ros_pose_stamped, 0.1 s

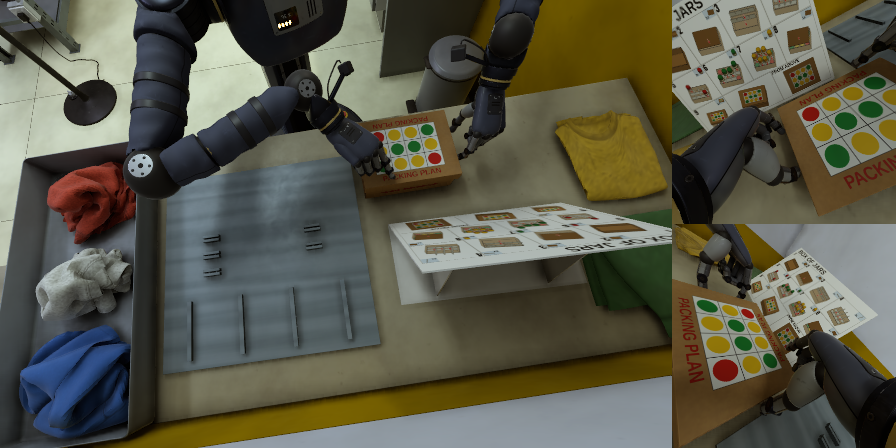R 466 -1 93, 26 13 -96, 87 40 29, 65, tips 19 -7 124, 15 102 125, 6 44 74, -10 41 66, -22 39 60. L 505 210 75, -11 -24 -97, -94 34 3, 38, tips 14 -10 125, 15 -83 126, 6 -44 73, -10 -40 65, -21 -39 58. Base. Camera 729 -193 733, -27 8 -96, 47 88 -6
right_pose: {position: {x: 0.4662, y: -0.0014, z: 0.0929}, orientation: {x: 0.532, y: 0.833, z: 0.127, w: 0.076}}
right_gripper: {position: 0.0648}
right_thumb: {thumb_x: 0.0188, thumb_y: -0.0070, thumb_z: 0.1241}
right_index: {index_x: 0.0151, index_y: 0.1018, index_z: 0.1250}
right_middle: {middle_x: 0.0061, middle_y: 0.0438, middle_z: 0.0743}
right_ring: {ring_x: -0.0095, ring_y: 0.0407, ring_z: 0.0662}
right_little: {little_x: -0.0217, little_y: 0.0389, little_z: 0.0595}
left_pose: {position: {x: 0.5049, y: 0.2100, z: 0.0753}, orientation: {x: 0.571, y: -0.810, z: 0.064, w: 0.115}}
left_gripper: {position: 0.0383}
left_thumb: {thumb_x: 0.0141, thumb_y: -0.0102, thumb_z: 0.1248}
left_index: {index_x: 0.0148, index_y: -0.0834, index_z: 0.1256}
left_middle: {middle_x: 0.0063, middle_y: -0.0437, middle_z: 0.0731}
left_ring: {ring_x: -0.0104, ring_y: -0.0400, ring_z: 0.0646}
left_little: {little_x: -0.0214, little_y: -0.0392, little_z: 0.0584}
base: {forward: 0.0000, left: 0.0000, turn_left: 0.000}

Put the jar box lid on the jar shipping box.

right_pose: {position: {x: 0.4632, y: -0.0107, z: 0.1097}, orientation: {x: 0.534, y: 0.832, z: 0.127, w: 0.076}}
right_gripper: {position: 0.0676}
right_thumb: {thumb_x: 0.0168, thumb_y: -0.0110, thumb_z: 0.1231}
right_index: {index_x: 0.0155, index_y: 0.1056, index_z: 0.1234}
right_middle: {middle_x: 0.0066, middle_y: 0.0438, middle_z: 0.0740}
right_ring: {ring_x: -0.0095, ring_y: 0.0407, ring_z: 0.0663}
right_little: {little_x: -0.0214, little_y: 0.0387, little_z: 0.0588}
left_pose: {position: {x: 0.5081, y: 0.2194, z: 0.0922}, orientation: {x: 0.571, y: -0.810, z: 0.065, w: 0.115}}
left_gripper: {position: 0.0563}
left_thumb: {thumb_x: 0.0151, thumb_y: 0.0048, thumb_z: 0.1248}
left_index: {index_x: 0.0148, index_y: -0.0974, index_z: 0.1256}
left_middle: {middle_x: 0.0063, middle_y: -0.0437, middle_z: 0.0732}
left_ring: {ring_x: -0.0104, ring_y: -0.0400, ring_z: 0.0655}
left_little: {little_x: -0.0210, little_y: -0.0393, little_z: 0.0586}
